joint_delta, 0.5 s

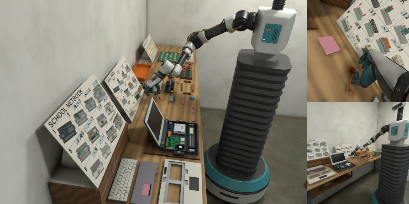R joints -25 58 82 23 -38 66, 310 -646 49, 0 0 -100, 68 -74 0, 16, tips 17 25 106, 17 69 108, 6 44 74, -10 40 66, -21 39 60. Torso joints 450. Base. Camera 1617 -134 810, -81 -31 -50, -38 93 3

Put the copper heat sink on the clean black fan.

R515483481497506477499t500500501i500500500m500500501r500500500l500500500 B500500500
